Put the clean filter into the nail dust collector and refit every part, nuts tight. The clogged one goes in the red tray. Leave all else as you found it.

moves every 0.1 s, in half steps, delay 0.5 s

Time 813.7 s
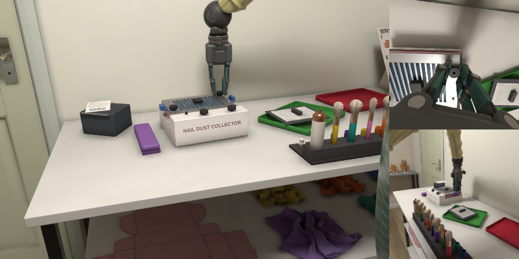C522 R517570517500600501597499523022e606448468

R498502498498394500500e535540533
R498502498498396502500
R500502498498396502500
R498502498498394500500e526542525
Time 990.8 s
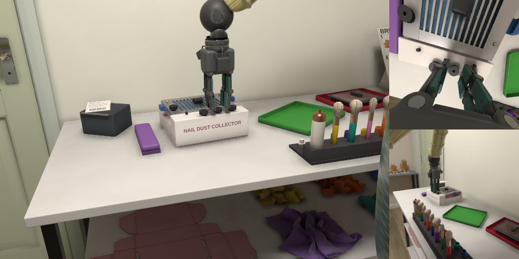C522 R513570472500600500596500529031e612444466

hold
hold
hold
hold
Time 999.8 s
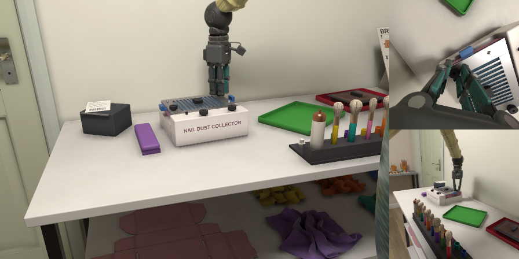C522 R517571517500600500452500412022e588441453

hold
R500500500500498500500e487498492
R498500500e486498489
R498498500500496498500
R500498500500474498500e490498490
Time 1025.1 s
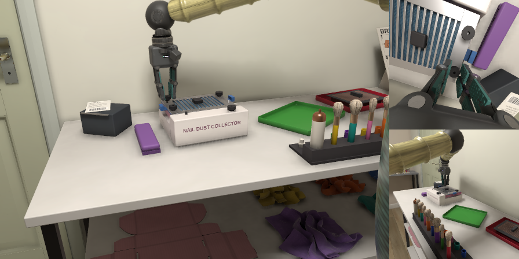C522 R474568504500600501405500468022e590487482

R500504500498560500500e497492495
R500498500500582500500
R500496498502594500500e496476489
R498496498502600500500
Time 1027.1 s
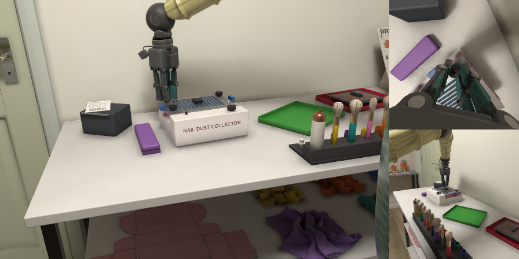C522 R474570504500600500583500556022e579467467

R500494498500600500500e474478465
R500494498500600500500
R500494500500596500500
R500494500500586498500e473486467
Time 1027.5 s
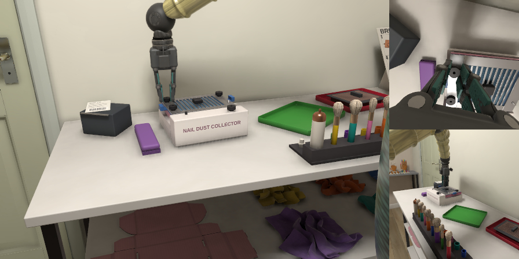C522 R474570504500600500598500482022e574462460

R500494498500572498500
R500494498502542500500
R500494498
hold
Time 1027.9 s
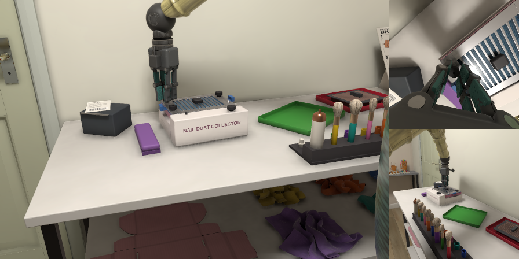C522 R474570504499600500566500425022e568457452

hold
hold
R500498498500500500500
hold
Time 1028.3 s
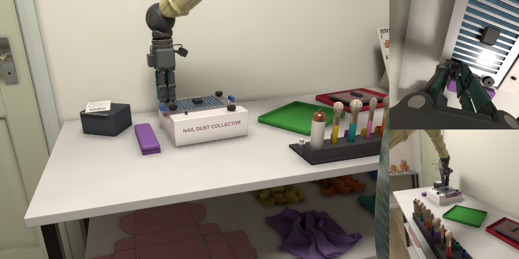C522 R474570503500600500529500404022e565456448

hold
hold
hold
hold
hold
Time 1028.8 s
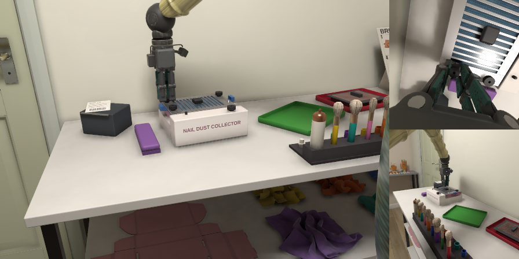C522 R474570504500600500529500404022e565456448

hold
R500498500500500500510
hold
R502496500
R502496500
hold
R500498500500482498500
R500498498500452498500
R500498500500426500500
R500498500500410500500e531514540
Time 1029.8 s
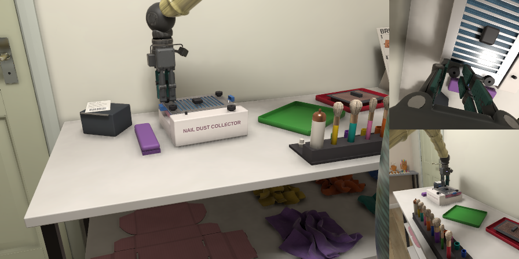C522 R474570504500600500529500404032e565456448

R500498500500404500500
R500500500498402500500
R500498498498400500500
R500500498500400500500e528524535
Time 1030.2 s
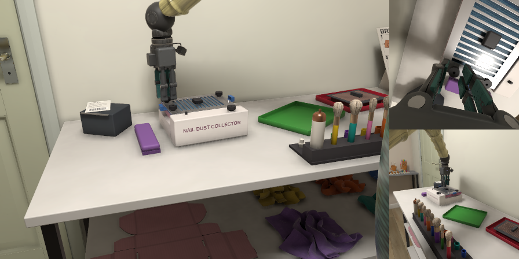C522 R474569504500600500559500419032e567457451

R500500500500400500500
R500500502500400500500e525528533
R500500500500400500500
R500500498500400500500e523526531
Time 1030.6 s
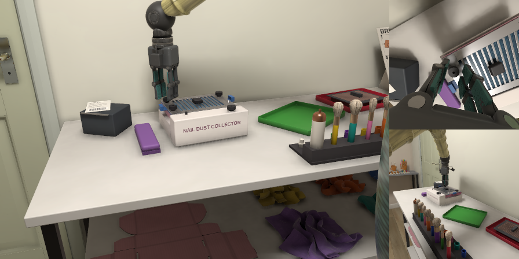C522 R474569504500600500598500481032e574461460

R500500498500400500500
R500500500500402500500
R500500500500402500500e518528524
R500500500500400500500
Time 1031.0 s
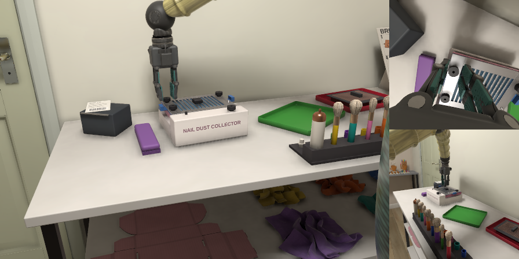C522 R474569504500600500589500546032e579466467

R500500500500400500500e514530523
R500500500500400500500
R500500498500400500500e513528519
R500500498500400500500
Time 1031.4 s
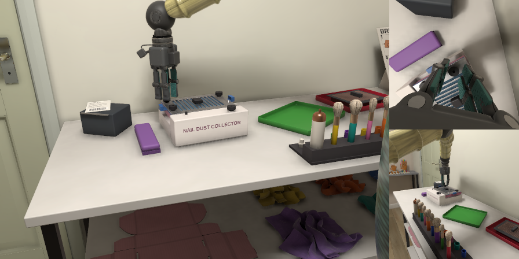C522 R474569504500600500533500595032e584472472

R500500500500400500500e509526516
R500500500500400500500
R500502500500400500500e508526514
R500502500500400500500
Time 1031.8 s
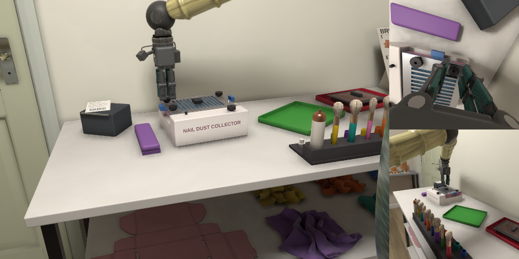C522 R474568504500600500458500591032e587478477

R500502500500408500500e506524511
R500500500500422500500
R500502498500448500500
R498502498500476500500
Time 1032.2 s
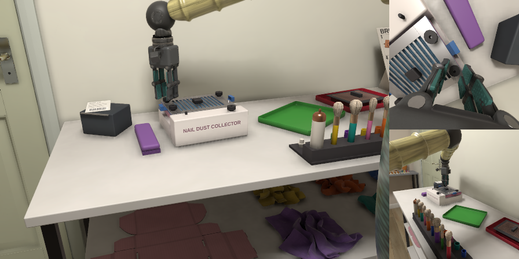C522 R474568504500600500407500536032e589484480

hold
R500500500500500500487
R500498500500502500500
hold
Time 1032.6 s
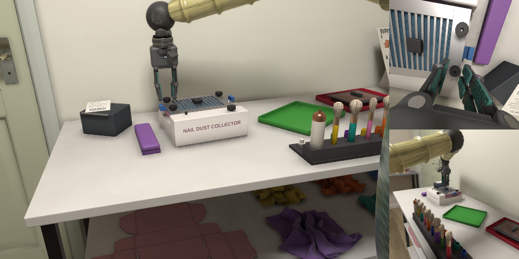C522 R474569504500600500404500473032e590487482

hold
hold
R500498498500518500500e500500500
R500498498500548500500
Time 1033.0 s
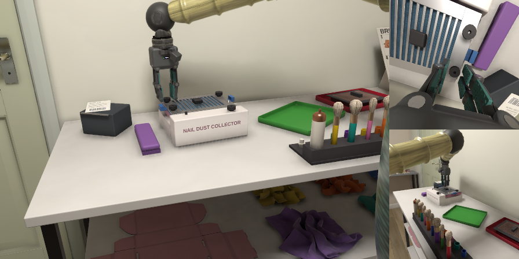C522 R474569504500600500405500468022e590488482

R500500498500574500500e495484493
R500500498500590500500
R500500498500596500500e492480490
R500500498500598498500
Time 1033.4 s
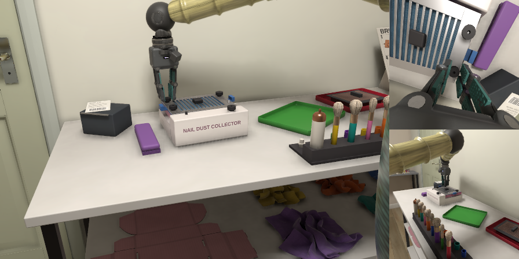C522 R474569504500600500404500473022e590488482

R500500498500600498500e490478486
R500500498500600500500
R500500498500600500500
R500500498500600498500e487478483
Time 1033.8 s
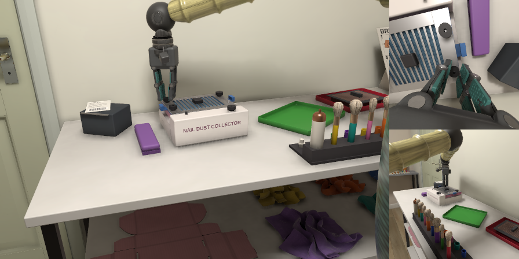C522 R474569504500600500407500536022e589483480

R500500498500600498500
R500500498500600500500
R500500498500600500500e483474479
R500500498500600500500
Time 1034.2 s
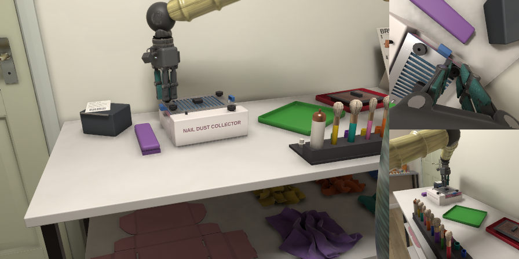C522 R474569504499600500466500594022e586478476

R500500498500600500500
R500500498500600500500e480474476
R500500498500600498500
R500500498500600498500e477476471
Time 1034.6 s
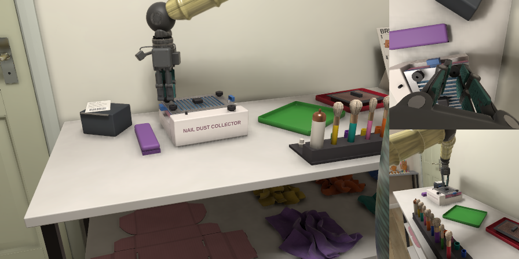C522 R474569504500600500541500591022e583472472

R498500498500600500500
R498500498500600500500
R500500498500600500500e473478467
R500500498500600500500
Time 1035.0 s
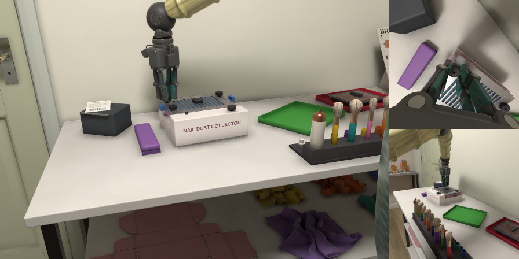C522 R474569504500600500593500537022e579466466

R500500498500600500500
R498500498500600498500e470484464
R498500498500592498500
R500500498500578500500
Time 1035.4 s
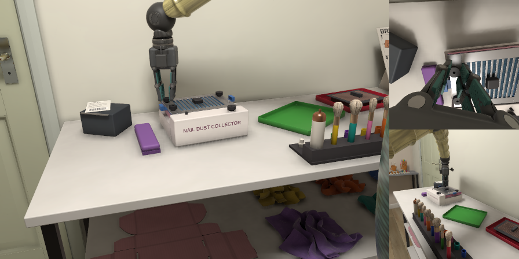C522 R474570504499600500593500462022e574461460

R500500498500552500500
R500498500500522500500
hold
R500498500500500500500
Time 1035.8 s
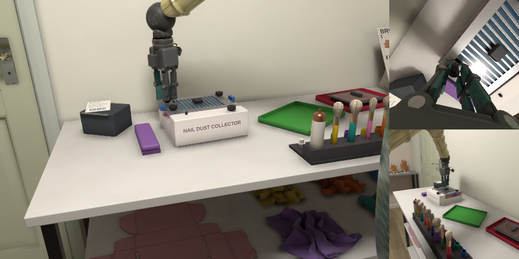C522 R474570504500600500551500414022e568457452

R500498500500500500510
hold
hold
R500500500
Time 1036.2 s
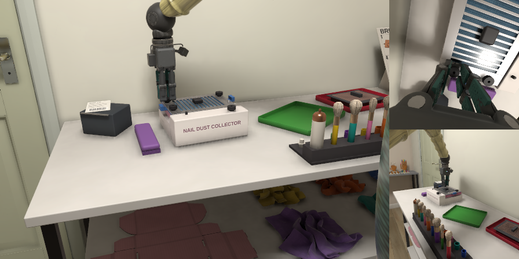C522 R474570504500600500529500404022e565456449

hold
R500500498500482500500
R500498498500452500500
R500498500500426500500e525512531
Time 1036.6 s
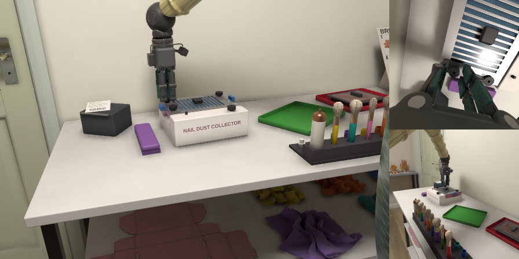C522 R474570504500600500529500404032e565456449

R500498500500410500500
R500498500500404500500e531520540
R500498498500400500500
R500498500500400500500
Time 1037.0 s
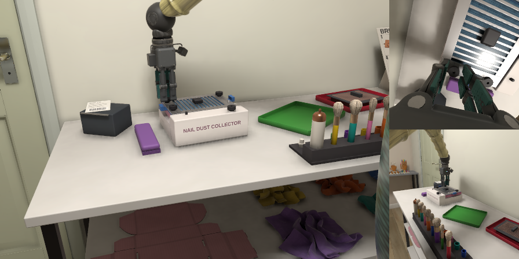C522 R474569503500600500545500411032e567456450

R500500500500400500500e524524535
R500500500500400500500
R500500500500402500500e525526533
R500500500500402500500
